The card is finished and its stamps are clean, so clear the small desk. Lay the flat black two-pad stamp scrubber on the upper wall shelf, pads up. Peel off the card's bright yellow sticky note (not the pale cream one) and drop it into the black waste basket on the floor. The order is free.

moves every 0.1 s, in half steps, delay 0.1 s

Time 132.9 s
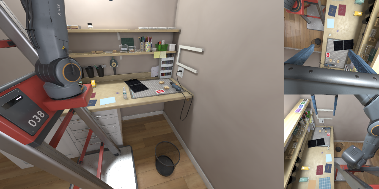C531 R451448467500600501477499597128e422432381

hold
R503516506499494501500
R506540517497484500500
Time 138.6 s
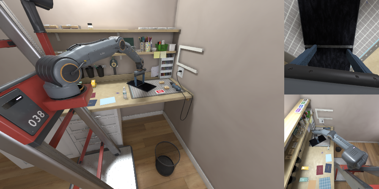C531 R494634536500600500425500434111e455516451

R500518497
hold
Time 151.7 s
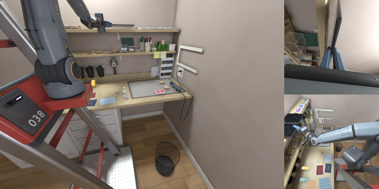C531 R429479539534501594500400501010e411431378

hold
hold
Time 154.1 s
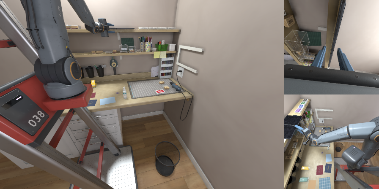C531 R437487538533500594500400500042e413431381

R592506473493510464500
R593510487488514451500
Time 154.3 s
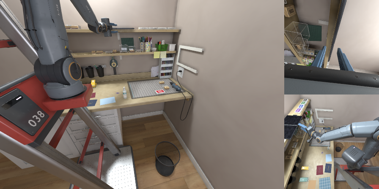C531 R446487534536499593490401502042e415431380

R590510496485518446500
R585510504483520441500
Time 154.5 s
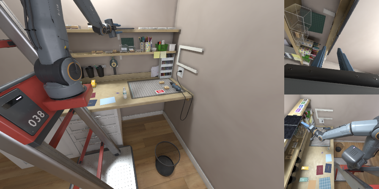C531 R456488533540496592471405509042e417432383

R585508504482522440500
R587508509480522441500
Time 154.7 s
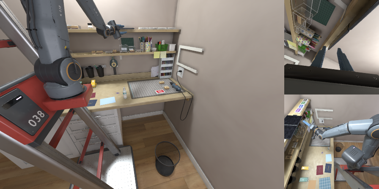C531 R465489534545493589452414518042e419433388

R586508513479522443500
R584508517479524443500
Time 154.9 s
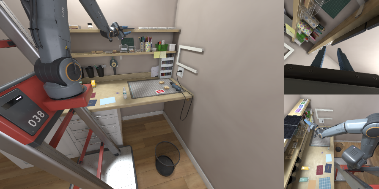C531 R475490535550489586436429529042e421435393

R583506522479524443500
R585504529480524444500
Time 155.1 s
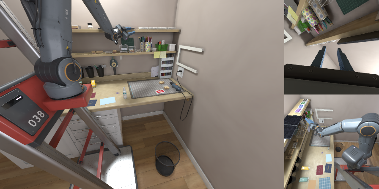C531 R484491537555485582425447540042e425438399

R584502533480526444500
R581502539480528444500
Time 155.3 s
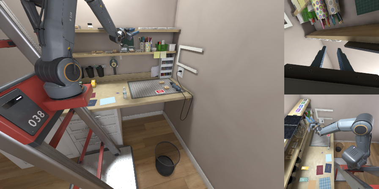C531 R493491540558479578420467550042e428443407

R580500543481528447500
R580500546481528447500
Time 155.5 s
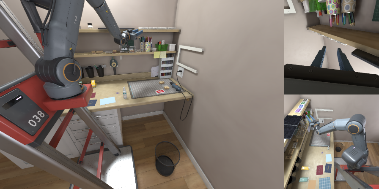C531 R502491545561473574421488561042e433448414

R577500543483528450500
R561500534488524459500
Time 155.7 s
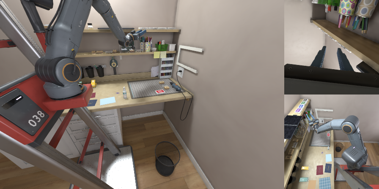C531 R511491550563466570428507569042e437455422

R541498524492518471500
R520498513496510483500
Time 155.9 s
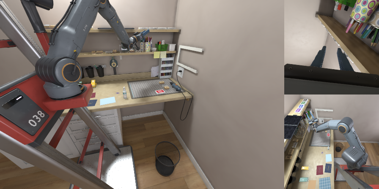C531 R517491553564460566436520574042e440461426

hold
hold
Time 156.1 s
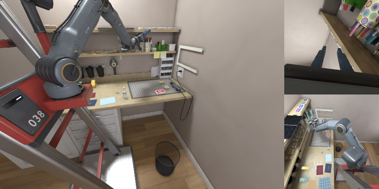C531 R519491554564458565439524576042e441462428

hold
hold
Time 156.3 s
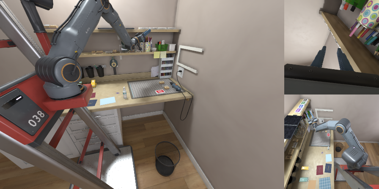C531 R519491554563458565439523576042e441462428

R500504500
R501510499e501510499
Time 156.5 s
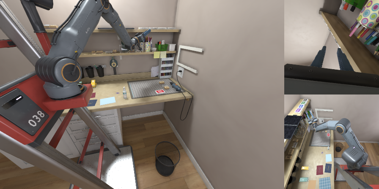C531 R519491554563458565439523576042e441462428

R503518500e503518500
R503526500e503524500
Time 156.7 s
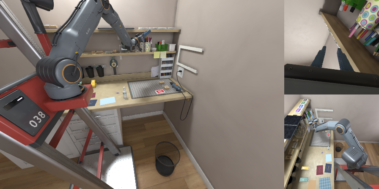C531 R519493554564458565439523576042e441464428

R500532500e504530501
R500540500e504536501
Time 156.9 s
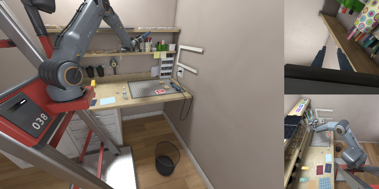C531 R519497554564458565439523575042e442467428

R500546500e506540503
R500548500e507542504
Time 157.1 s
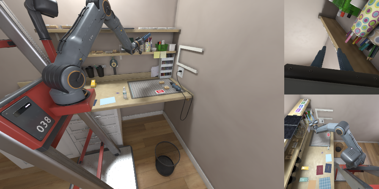C531 R519502554563458565439523575042e443472428

R501546499e507540504
R501542499e506538503
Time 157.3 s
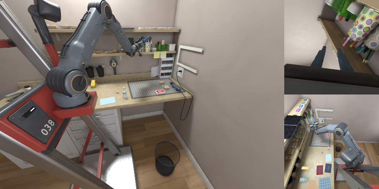C531 R519507554563458565439523575042e443476429

R501540499e504536501
R500536500e506536500
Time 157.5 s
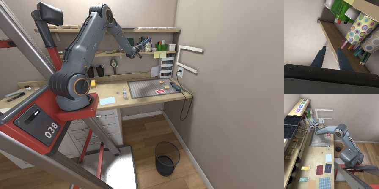C531 R520512554563458565439523575042e444480429

R500540500e504538501
R500542500e504538501
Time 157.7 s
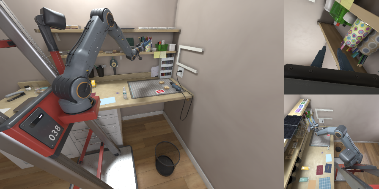C531 R520516554563458565439523575042e445484429

R500540500e504536501
R500536500e504536501
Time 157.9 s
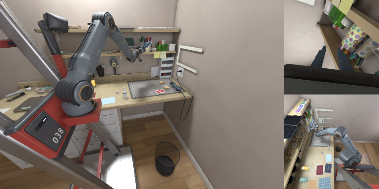C531 R520521554563458565439523575042e445488429

R500540500e504538501
R500540500e506538500
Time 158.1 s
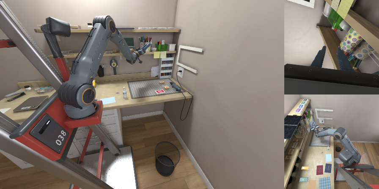C531 R519525554564458565439523575042e446492429

R501542499e507540501
R501540499e506538500
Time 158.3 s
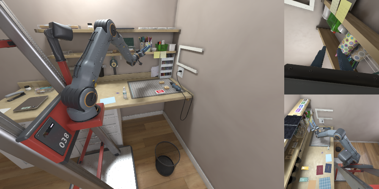C531 R520531554564458565439523575042e447496429

R500542500e506538503
R500536500e504536501
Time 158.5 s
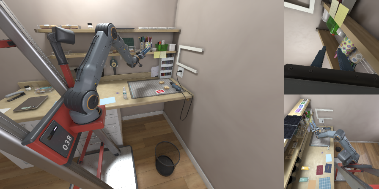C531 R520534554563458565439523576042e447500429

R500540500e504536501
R500540500e504536501
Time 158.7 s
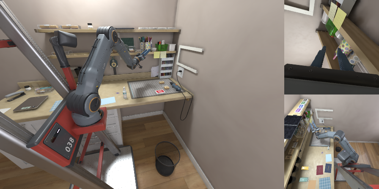C531 R520538554564458565439523576042e448504429

R499540501e504536501
R500536500e504536498
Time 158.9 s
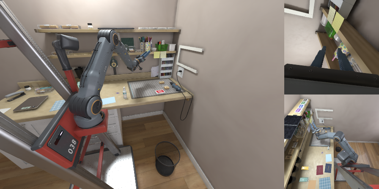C531 R520543554563458565439523575042e448508429

R500542500e506538500
R501540499e506538500
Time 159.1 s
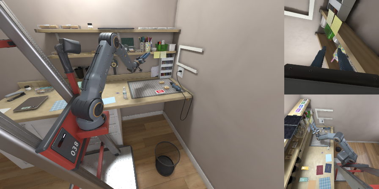C531 R520547554563458565439523575042e449512429

R500542500e504538501
R499540499e504538501
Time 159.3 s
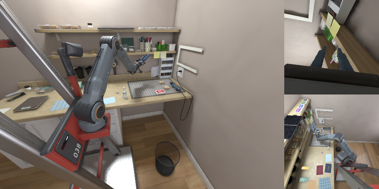C531 R520551554564458565439523576042e450517429

R499542499e504538501
R500540500e506538500
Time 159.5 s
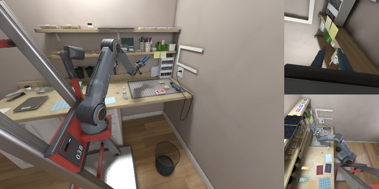C531 R519556554564458565439523576042e450521429

R500540500e504538501
R499538499e504536501
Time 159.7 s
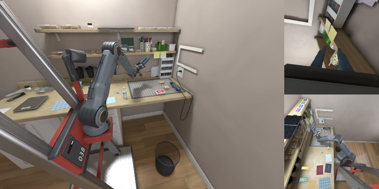C531 R519561554564458565439523575042e451525430

R499538499e504536501
R500536500e506536500
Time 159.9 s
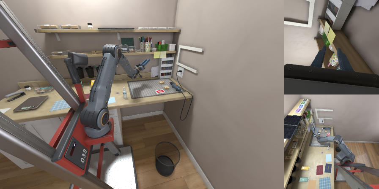C531 R519565554563458565439523575042e451529430

R500532500e504534498
R499526499e503530494
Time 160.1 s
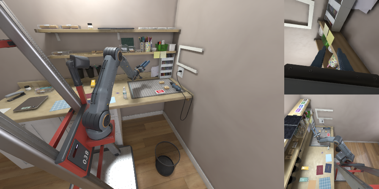C531 R519568554563458565439523575042e452532429

R499518499e501520496
hold
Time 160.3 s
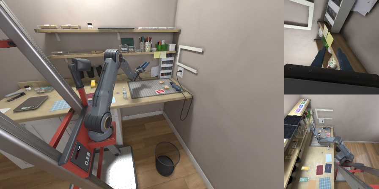C531 R519571554564458565439523575042e452535429

hold
R500502500
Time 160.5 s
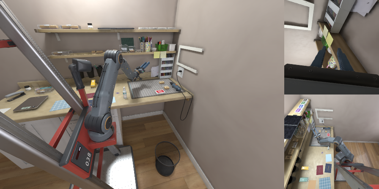C531 R519570554564458565439523576042e452535429

hold
hold
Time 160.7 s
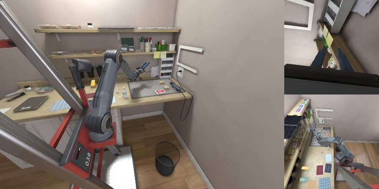C531 R519571554563458565439523575042e452535429

hold
R512494516507510498500
R524486536515520495497
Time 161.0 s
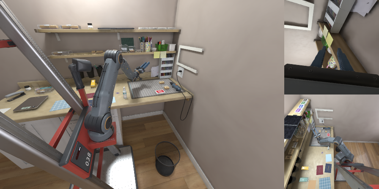C531 R519570554564457564439523576042e452537431

R532486548520526493500
R535482551521530492500
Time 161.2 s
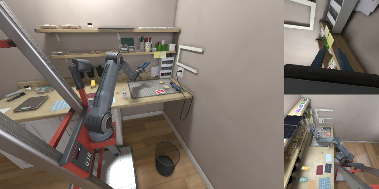C531 R522569559568452555447519583042e453545439

R536482552521530492500
R536482549521528492500
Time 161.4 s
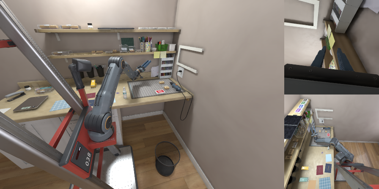C531 R527567565572446543457514589039e454557447

R537482539517522494500
R540484531513516495500
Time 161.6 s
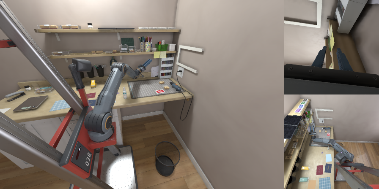C531 R531565570575441531467508594039e455570454

R542478522508508497500
R542482516
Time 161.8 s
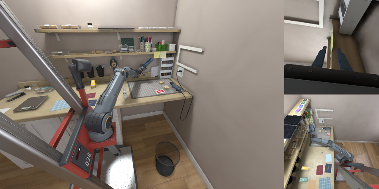C531 R535563573576439524472504596039e457579458

R537480510501500499500
R533486508499500499461
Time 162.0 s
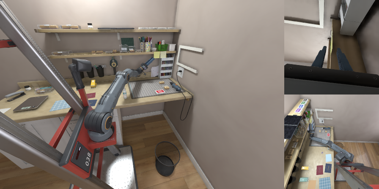C531 R540560574575439523473503596039e459583458

R522492506
hold
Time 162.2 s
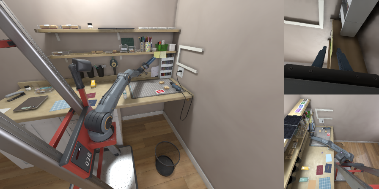C531 R543559575575438523473504596039e461585459

hold
hold
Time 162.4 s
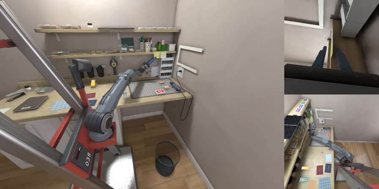C531 R543559575575438524473504596016e461585458

hold
hold
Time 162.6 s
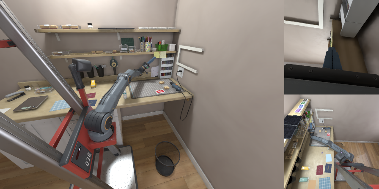C531 R543559575575438524473504596000e461585459

R501498484
R504496463
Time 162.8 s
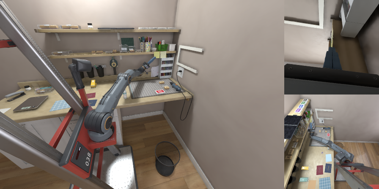C531 R543559575575438524473504596000e461582458

R506490443
R507492439
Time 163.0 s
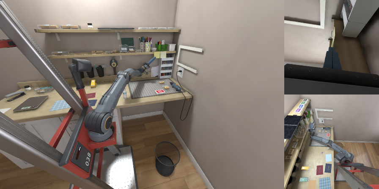C531 R544559570575438524473504596000e461573454

R506492443
R506494452
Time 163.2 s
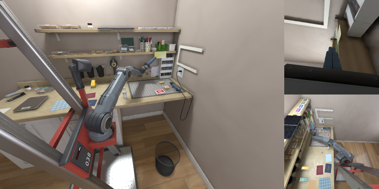C531 R544558563575438524472504596000e461565450

R504496469
hold
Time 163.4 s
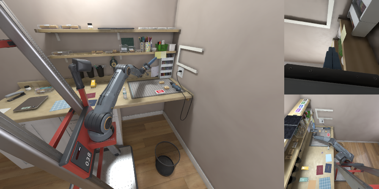C531 R545557558575438524472504596000e461561448

hold
hold
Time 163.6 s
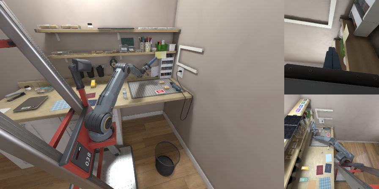C531 R545557558575438524472504596000e461561448

R505504477492500503500
R513510450482498508500
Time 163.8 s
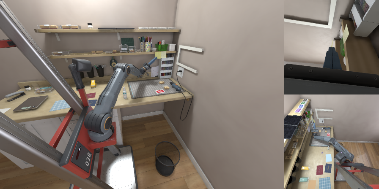C531 R545558556576440526472506596000e461558446

R523512418476498511500
R528524401472498513500
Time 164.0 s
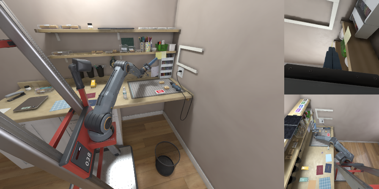C531 R547559551577444530471511595000e461548439

R531526385471498514500
R531530382474498517500
